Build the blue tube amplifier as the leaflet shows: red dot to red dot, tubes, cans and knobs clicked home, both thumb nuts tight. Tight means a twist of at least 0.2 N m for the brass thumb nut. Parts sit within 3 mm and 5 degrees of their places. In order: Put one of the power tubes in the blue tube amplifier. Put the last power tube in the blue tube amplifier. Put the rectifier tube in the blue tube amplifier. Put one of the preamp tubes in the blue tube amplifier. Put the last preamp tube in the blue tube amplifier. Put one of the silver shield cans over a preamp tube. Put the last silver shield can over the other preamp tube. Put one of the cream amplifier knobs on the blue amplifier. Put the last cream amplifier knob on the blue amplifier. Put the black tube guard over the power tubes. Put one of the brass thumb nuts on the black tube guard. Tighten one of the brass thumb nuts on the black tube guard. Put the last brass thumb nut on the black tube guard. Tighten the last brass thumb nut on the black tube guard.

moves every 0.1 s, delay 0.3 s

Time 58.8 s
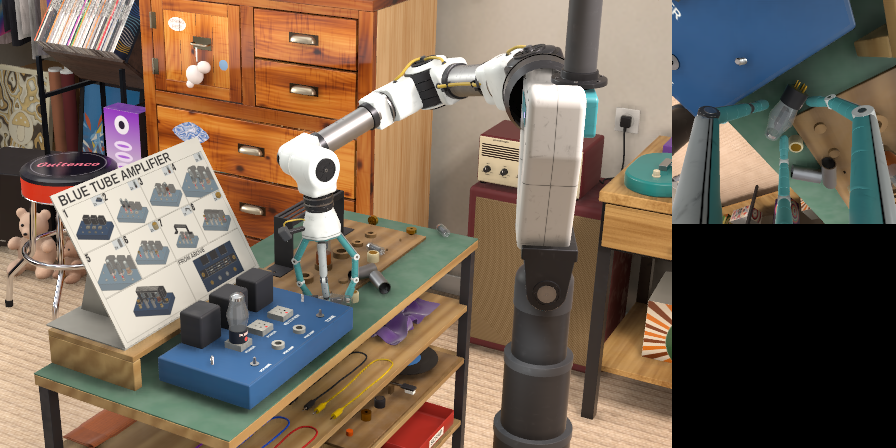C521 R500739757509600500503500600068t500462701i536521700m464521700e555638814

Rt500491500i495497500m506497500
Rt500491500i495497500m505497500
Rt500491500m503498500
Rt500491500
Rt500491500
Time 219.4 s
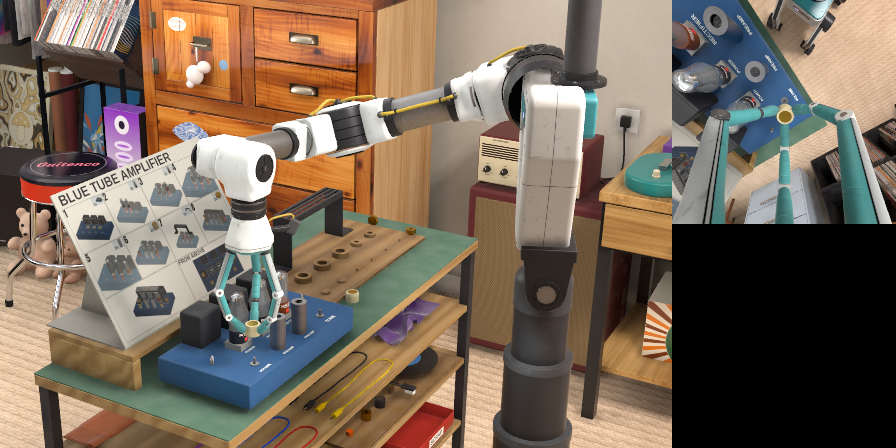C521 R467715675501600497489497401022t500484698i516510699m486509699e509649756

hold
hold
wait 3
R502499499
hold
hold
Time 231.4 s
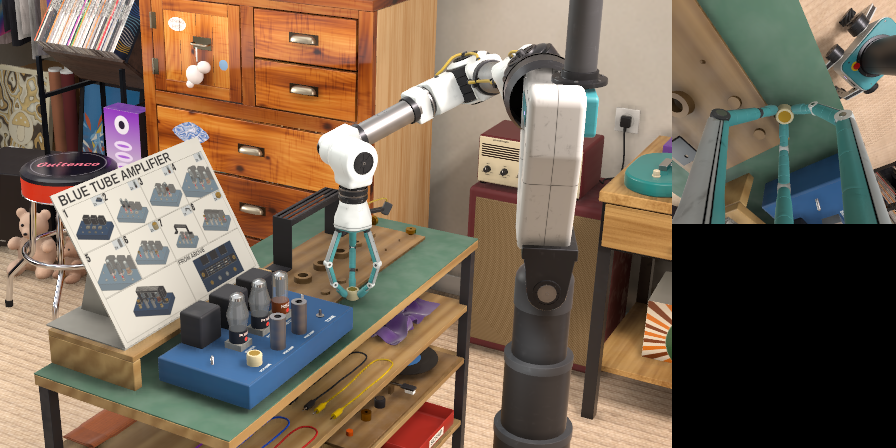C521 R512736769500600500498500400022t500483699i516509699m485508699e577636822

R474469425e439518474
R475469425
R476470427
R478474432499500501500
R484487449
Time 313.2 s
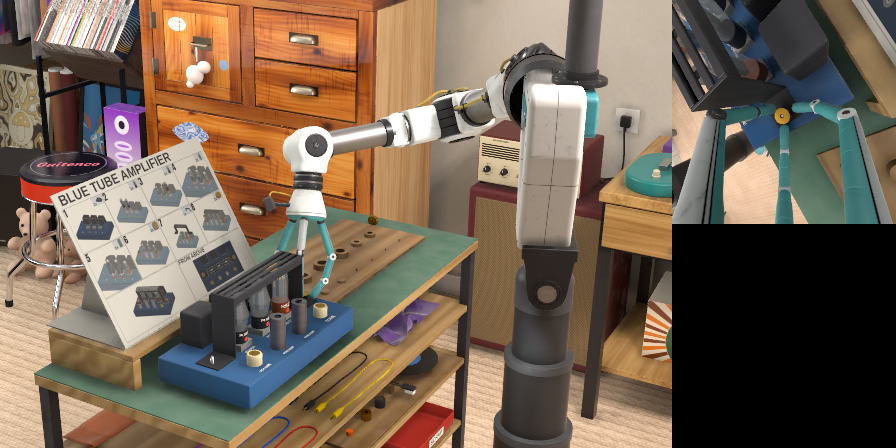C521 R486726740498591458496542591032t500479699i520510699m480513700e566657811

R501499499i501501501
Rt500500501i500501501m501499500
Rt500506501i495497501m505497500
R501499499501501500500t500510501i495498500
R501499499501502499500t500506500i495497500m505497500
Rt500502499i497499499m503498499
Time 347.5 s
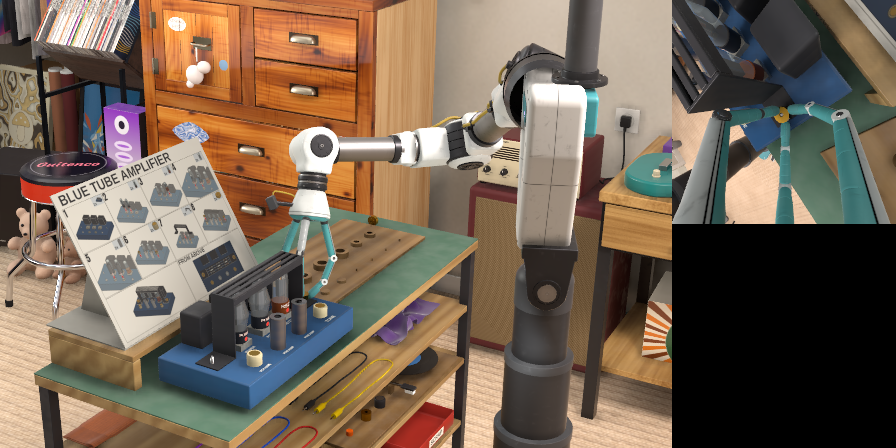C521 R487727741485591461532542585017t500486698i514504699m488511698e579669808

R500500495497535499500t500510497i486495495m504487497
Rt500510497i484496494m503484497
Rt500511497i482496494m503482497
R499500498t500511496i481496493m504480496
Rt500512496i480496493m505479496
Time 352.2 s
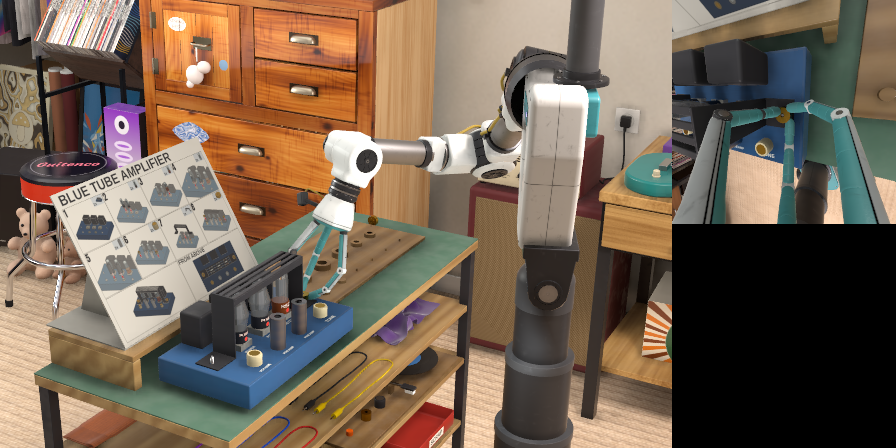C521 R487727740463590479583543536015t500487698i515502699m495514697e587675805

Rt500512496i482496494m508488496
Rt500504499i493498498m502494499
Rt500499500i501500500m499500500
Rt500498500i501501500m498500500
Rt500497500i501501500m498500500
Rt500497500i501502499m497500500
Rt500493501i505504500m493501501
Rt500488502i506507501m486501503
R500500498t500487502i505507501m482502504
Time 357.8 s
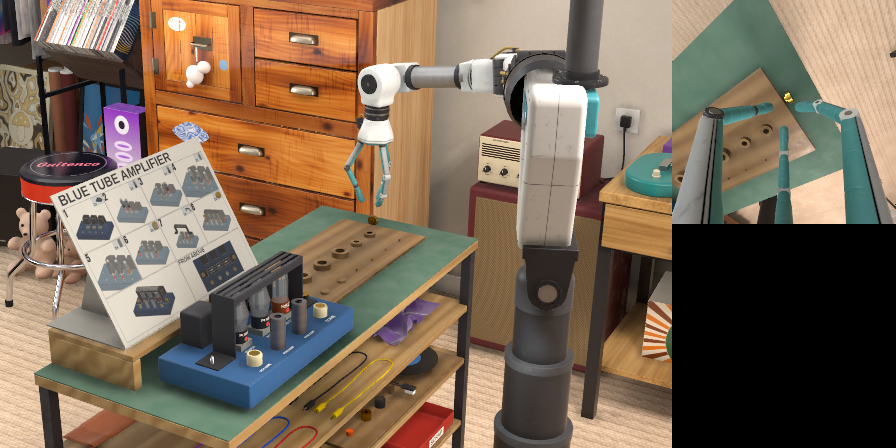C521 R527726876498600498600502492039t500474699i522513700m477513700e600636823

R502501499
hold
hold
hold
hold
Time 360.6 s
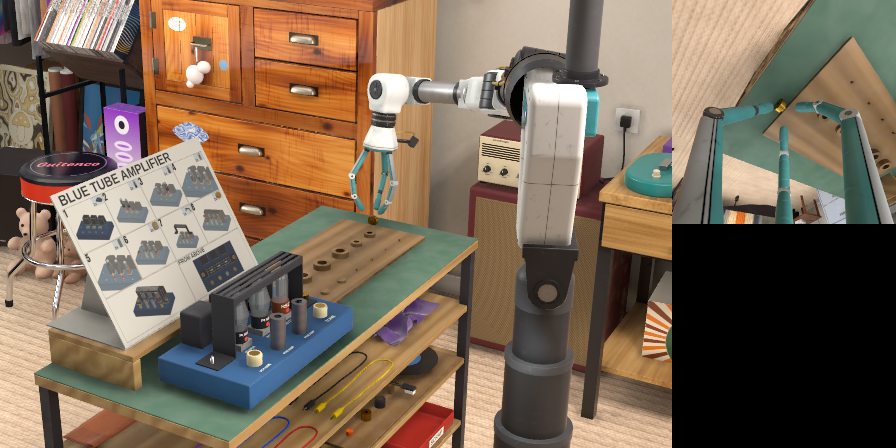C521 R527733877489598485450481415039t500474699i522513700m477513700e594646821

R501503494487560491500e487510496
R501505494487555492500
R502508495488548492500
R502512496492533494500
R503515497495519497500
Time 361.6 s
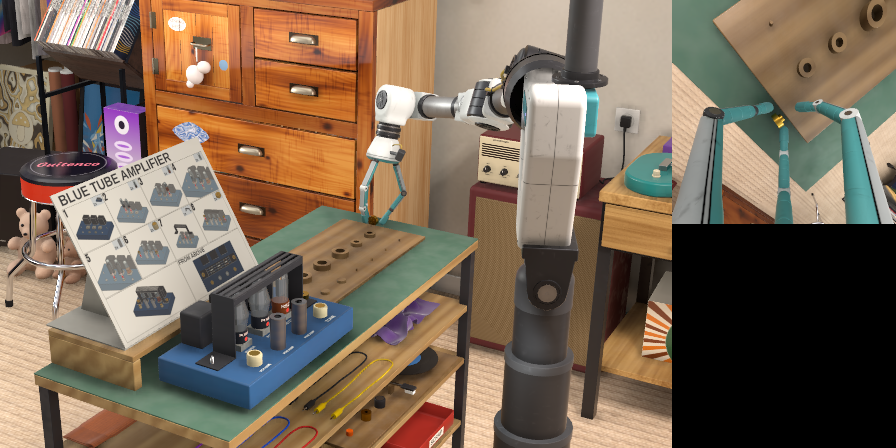C521 R526740875482595476402485513039t500474699i522513700m477513700e588651819

hold
Rt500501501m502499500
hold
Rt500502501m502499500
Rt500503500m502499500
Rt500503500m502499500
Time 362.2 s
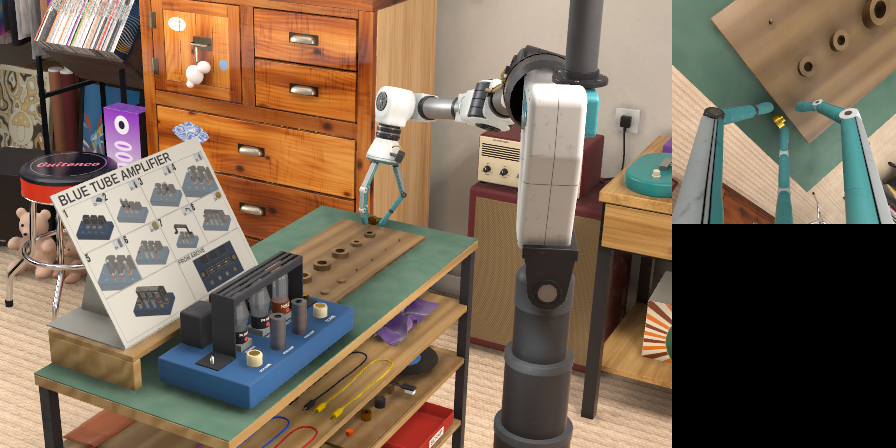C521 R526740875482596477402485513038t500475700i522513700m478513700e589651818

Rt500504499m502499500
Rt500504499m502499500
Rm502499500
Rt500502500m502499500
Rt500502500m503498500
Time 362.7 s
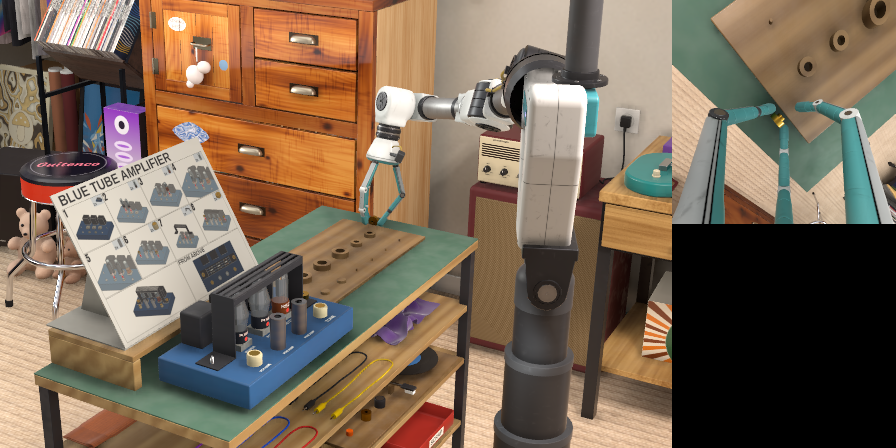C521 R526740875482596477402485513033t500480700i522513700m481511700e589651819

hold
Rt500502500m503497499
Rm503496499
hold
R502496497
R502489497t500503499
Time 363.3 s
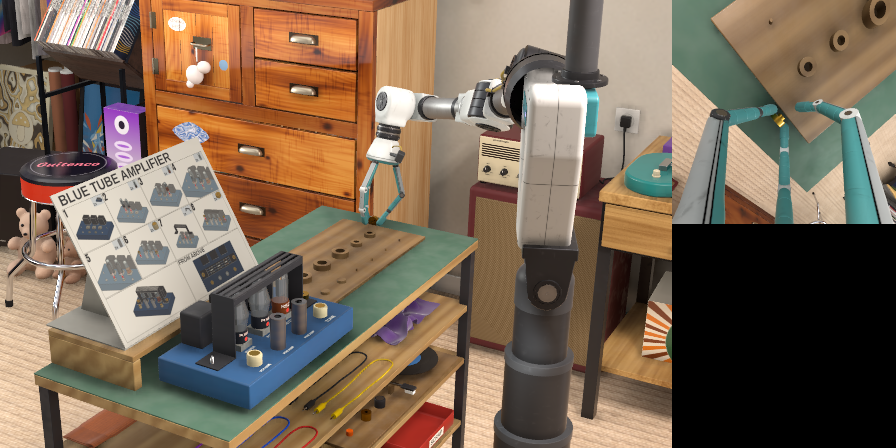C521 R526740875482596476402485513031t500481700i522513700m482511700e589651819

R501482495
R496481489
R492486482m503497499
R491497481
R493505485
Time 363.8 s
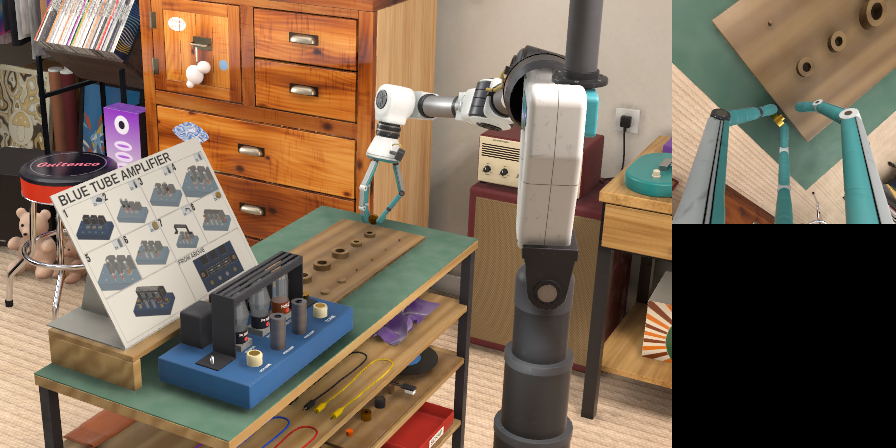C521 R526738875482596477402485513031t500481700i522513700m482510700e590651819

R497508490499501500500
R500506494501501499500
R499502494508500493500
R497500491517500487500e506496502
R495499489520500485500
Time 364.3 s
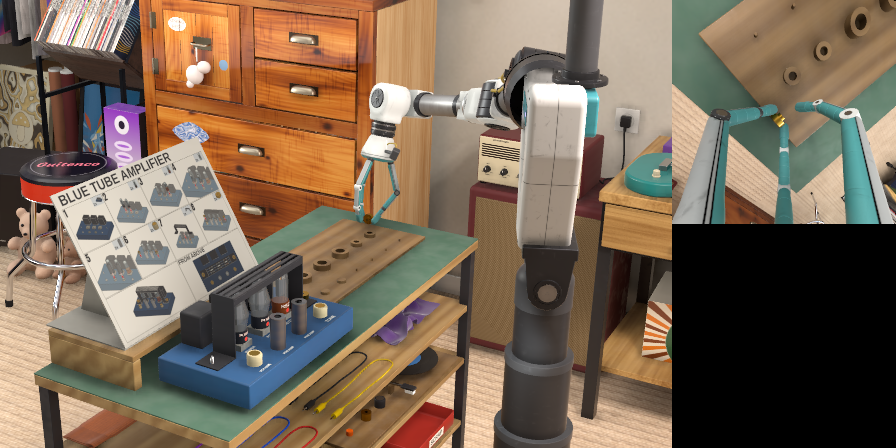C521 R523738870483596476402486514031t500482700i522513700m482511700e593652819

R495500488518500487500
R496500491512500492500
R498499493
R499499494
R499498494
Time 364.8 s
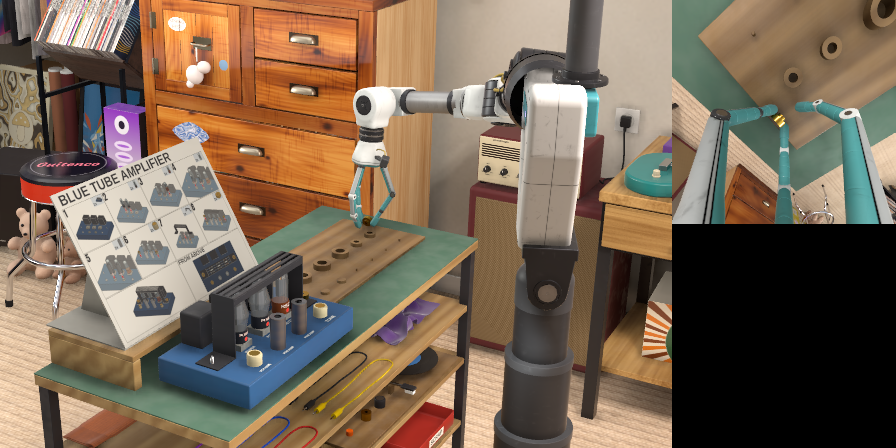C521 R522739869498600496401498512030t500482700i522513700m482511700e596649820

R499498494
R498498494
R498498494
R498498495
R498498495
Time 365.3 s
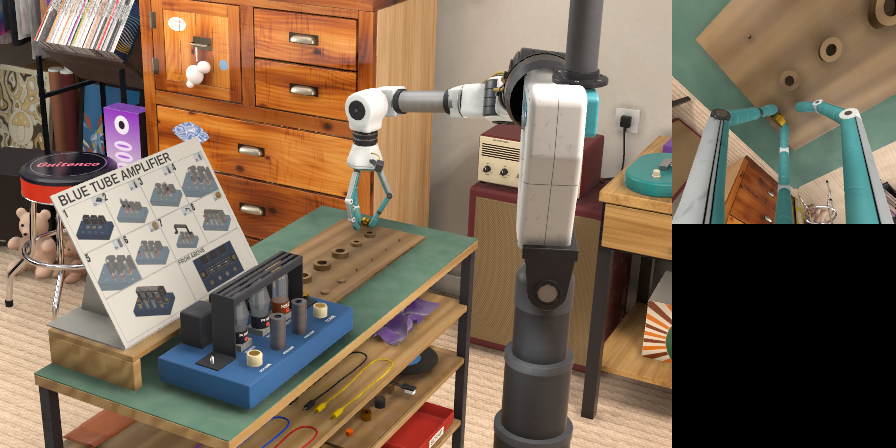C521 R521739867500600500401500512030t500482700i522513700m482511700e596649820

R498498495
R498499495
R499499495
R499499495
R499499495
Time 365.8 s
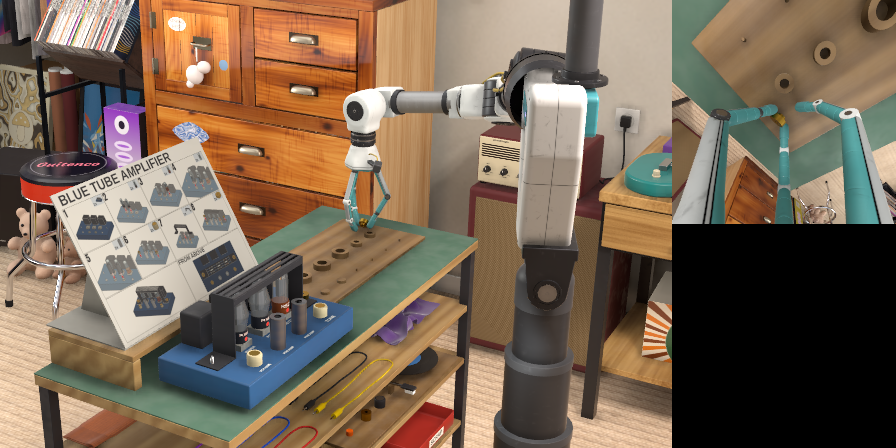C521 R520739866500600500401500512030t500482700i522513700m482511700e595649820

hold
hold
hold
R501498498
hold
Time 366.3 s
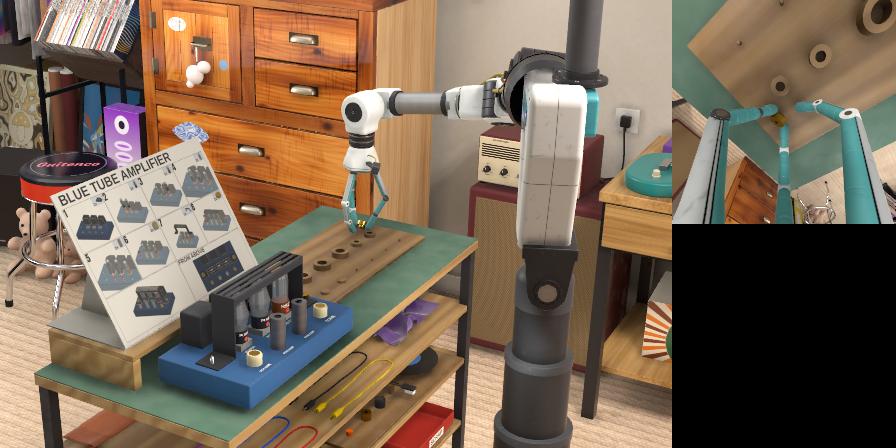C521 R519740865500600500401500512030t500482700i522513700m482511700e595649819

hold
hold
hold
R501498499
hold
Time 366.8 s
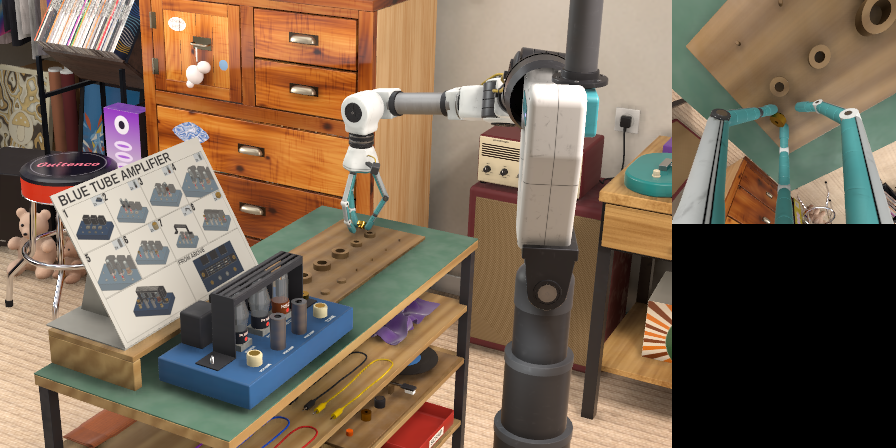C521 R518740864500600500401500512030t500482700i522513700m482511700e595649819

hold
R500499498
R500499496
R499499496
R499499495
R499499495
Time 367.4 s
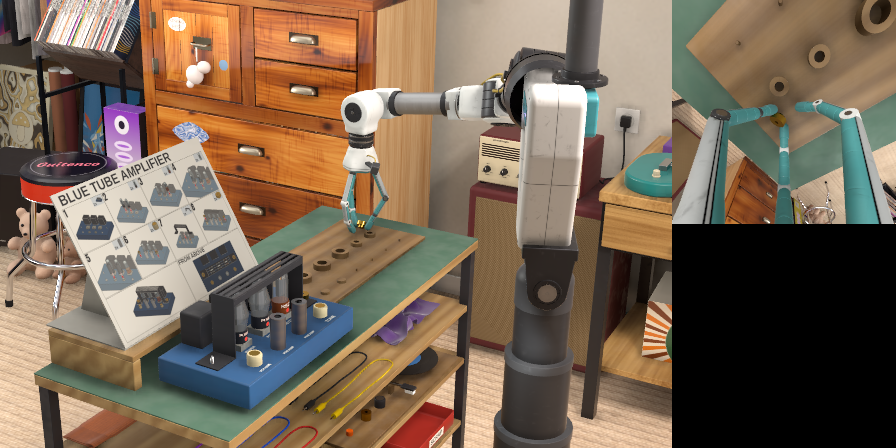C521 R518740864500600500401500512030t500482700i522513700m482511700e595650819

R500498495
R500498495
R500499495
hold
hold
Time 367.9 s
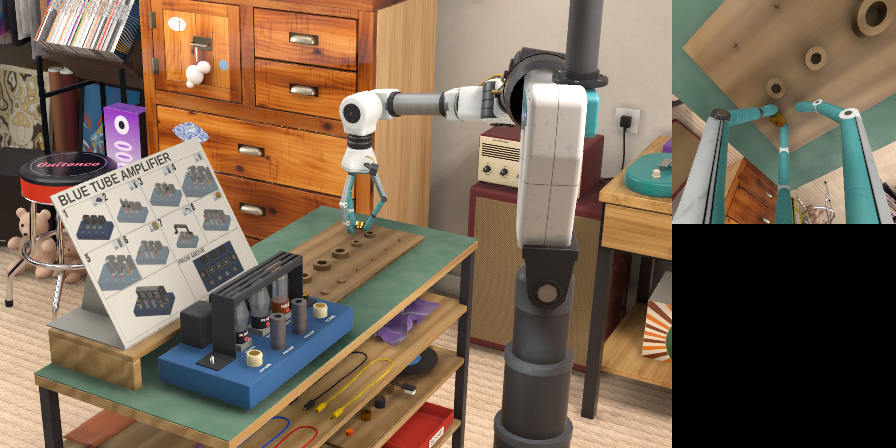C521 R517740863500600500401500512030t500482700i522513700m482510700e595650819

hold
hold
R500499497
hold
R499499496
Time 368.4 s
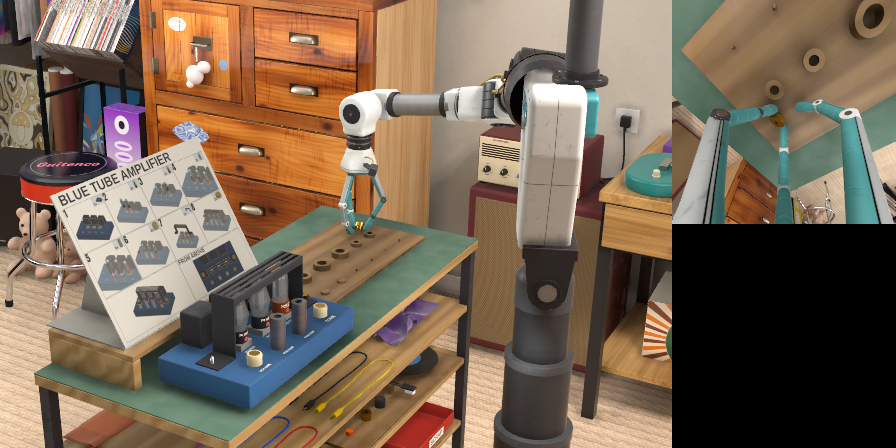C521 R517740862500600500401500512030t500482700i522513700m482510700e595650819

R499499495
R499499495
R500499495
R500499495
R500499495
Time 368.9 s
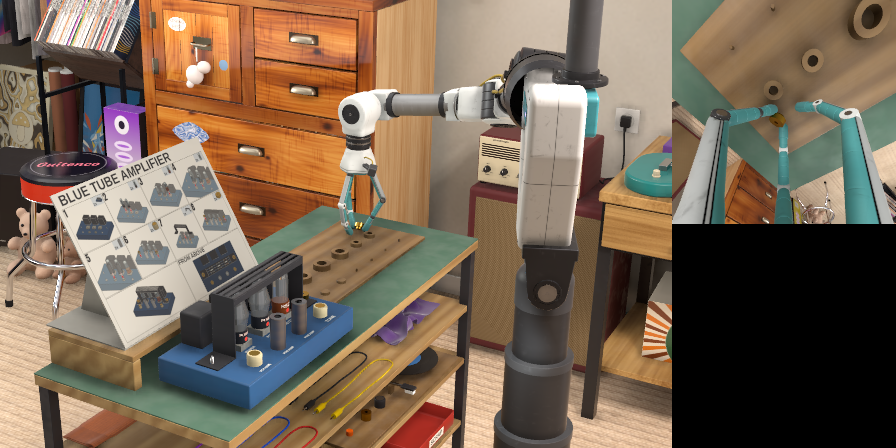C521 R517740862500600500401500512030t500482700i522513700m482509700e595650819

Rm503499499
hold
hold
hold
hold
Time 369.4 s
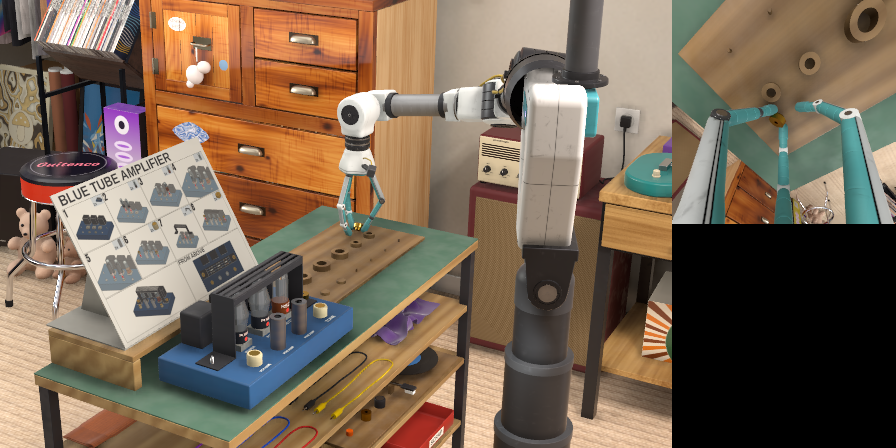C521 R516740860500600500401500512031t500482700i522513700m481510700e595650819

R500499498m502498500
R500499497
R499499496
R499499495
R499500495
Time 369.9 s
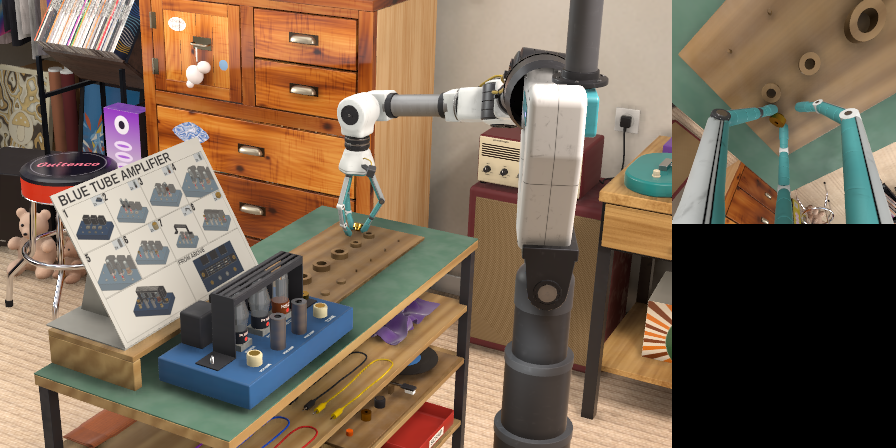C521 R516740860500600500401500512030t500482700i522513700m482510700e595650819

R499500495
R500500495m503500499
R500500495m504500499
hold
Rm505500500
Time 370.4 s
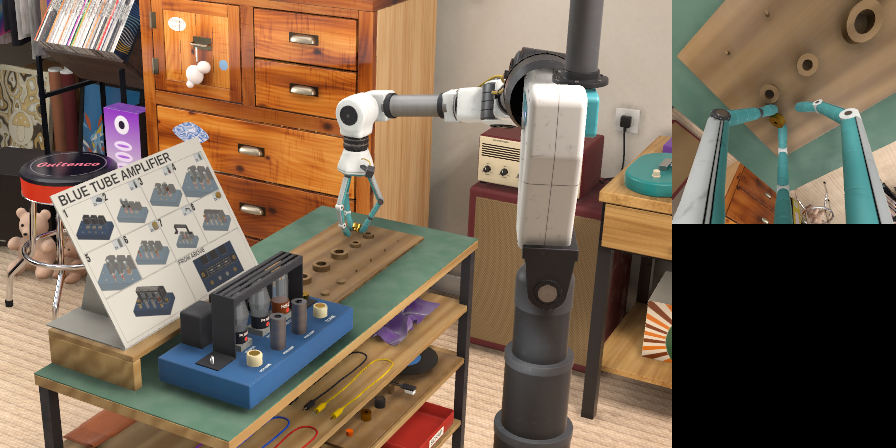C521 R515740859500600500401500512031t500482699i522513700m480509700e595650819

hold
Rm504500500
R501500498
hold
hold
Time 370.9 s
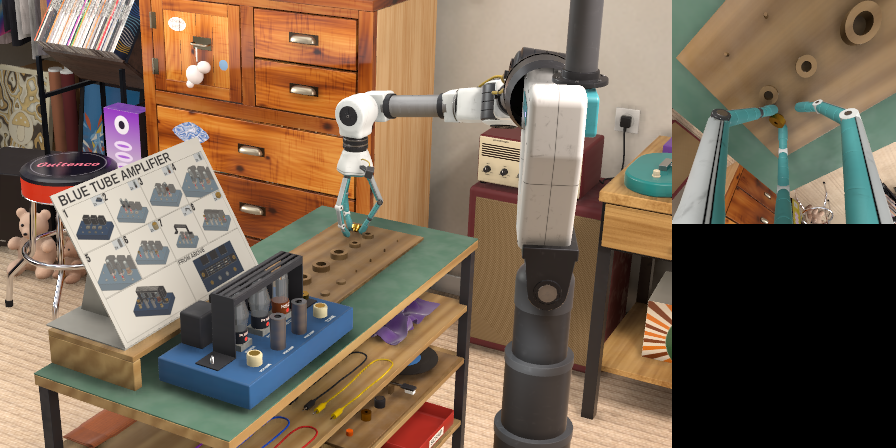C521 R515740859500600500401500512031t500483699i522513700m480510700e595651819

R501500497
R500500496t500501500
R500500495
R499500495
R499501495
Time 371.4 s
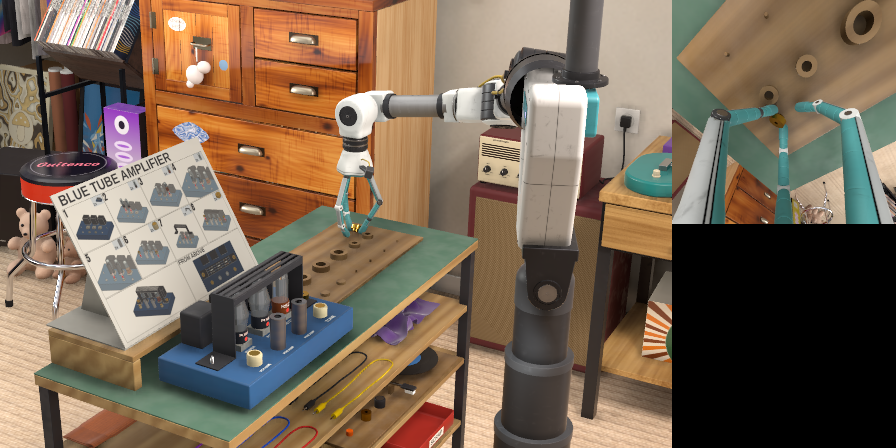C521 R515740858500600500401500512031t500483699i522513700m480510700e595651819

R499501494
R499501494m503500499
R499501494
hold
Rm504501500
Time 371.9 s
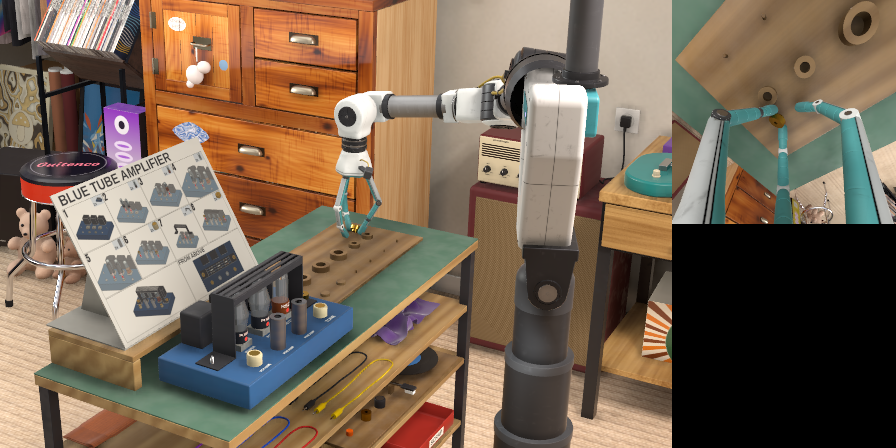C521 R514740857500600500401500512031t500482700i522513700m479509700e594651819

hold
hold
hold
R501500497
R500500496
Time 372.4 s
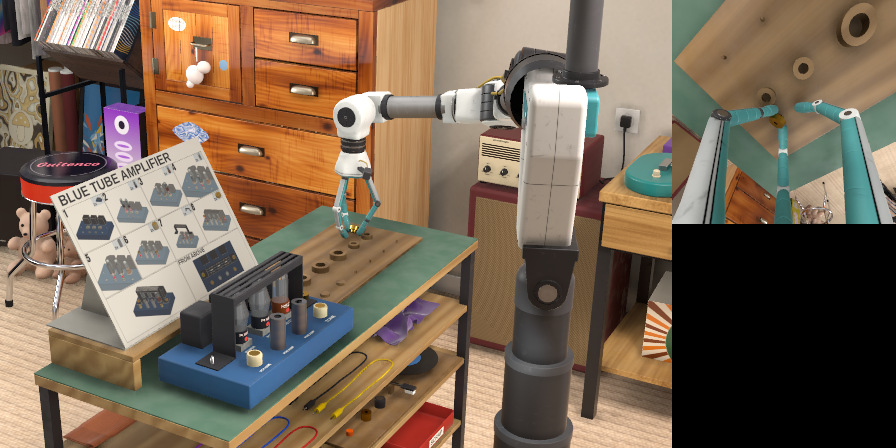C521 R514740857500600500401500512030t500483699i521513699m480510699e594651819

R500501495
R499501495m502500500
R499501494
R499501494
R499501494m503501500
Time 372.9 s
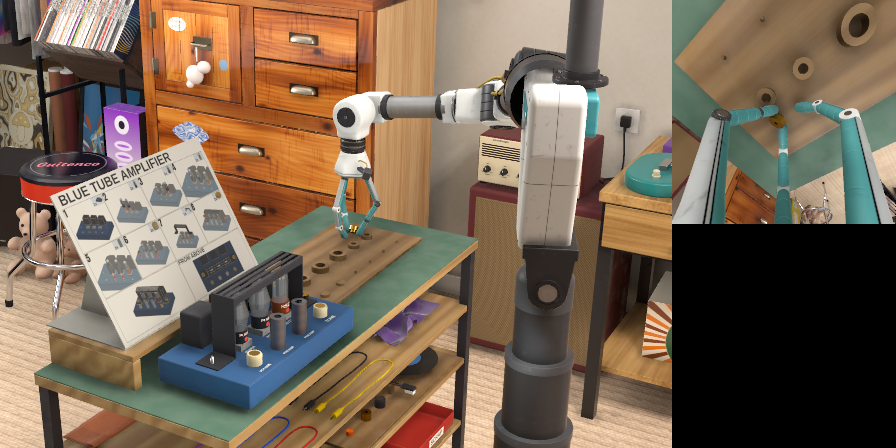C521 R513740856500600500401500512030t500483699i522513699m480510700e594651819

R500501494m504501500
R500501495m503501500
Rt500499500
hold
hold
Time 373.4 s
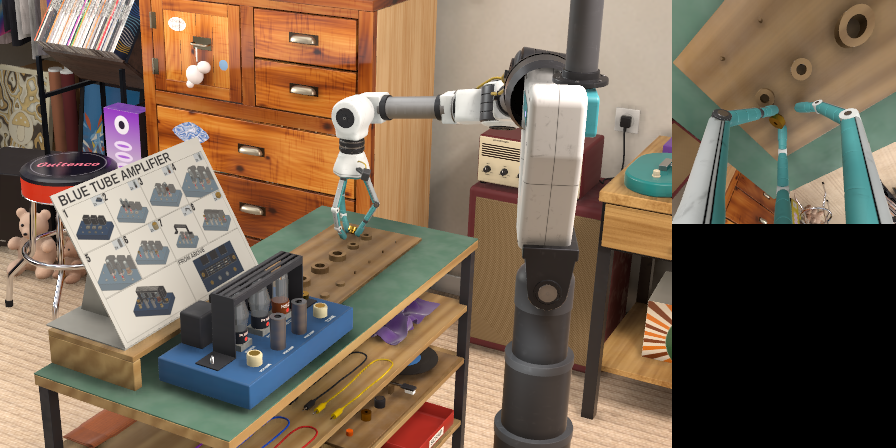C521 R513740855500600500401500512030t500484699i522513700m479509700e594651819

hold
Rm502501500
hold
R501499498
R501497498
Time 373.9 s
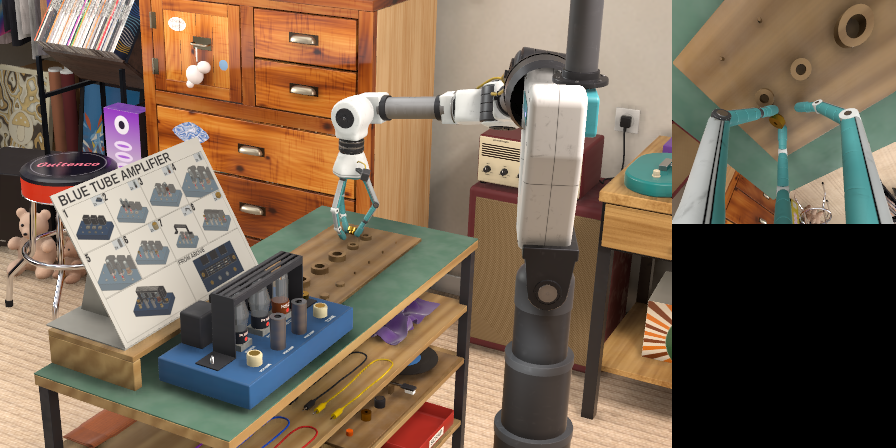C521 R512740854500600500401500512030t500483699i522513699m479509700e594651819

hold
Rm501500500
Rm500499500
Rt500501500
Rt500499500m501499500
hold
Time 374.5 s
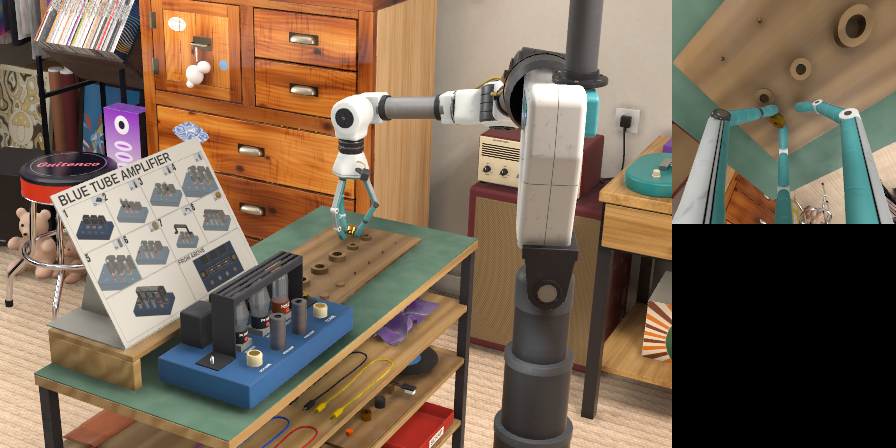C521 R512740854500600500401500512031t500483699i522513700m480511700e594651819

Rt500498500i502501500m498501500
Rt500498500m499501500
Rm498501500
Ri502501500m498501500
hold
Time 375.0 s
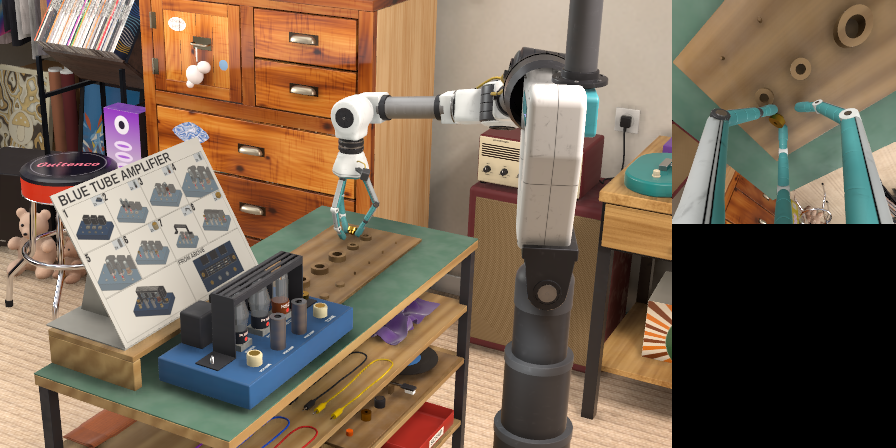C521 R512740854500600500401500512033t500482699i523513700m479511700e594651819

Rt500498501i502501500m498501500
Ri502501500m498501500
Rm498501500
Rm498501500
Rt500499500m498501500
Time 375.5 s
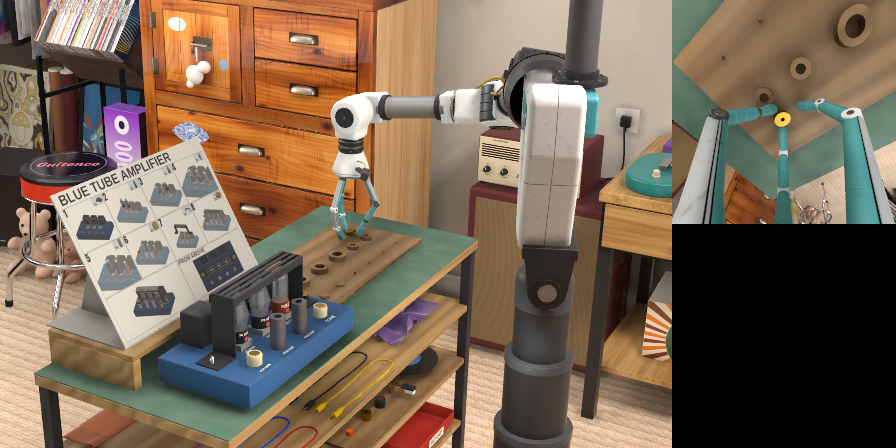C521 R512740854500600500401500512037t500481699i525515700m476512700e594651819

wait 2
R502496499t500499500
R502494498
R502490498
R502488498
R502485498m500501500
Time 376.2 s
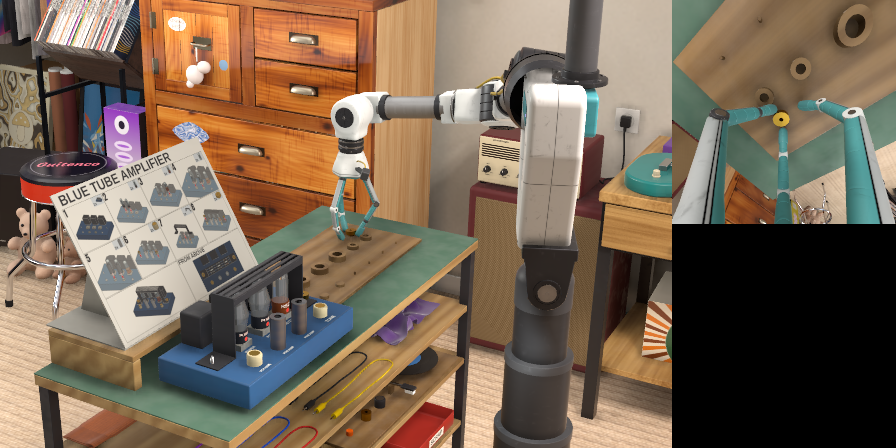C521 R512740854500600500401500512040t500481699i526516700m473514700e594651819

R502483498
R501486499
R501491499m500501500
hold
hold
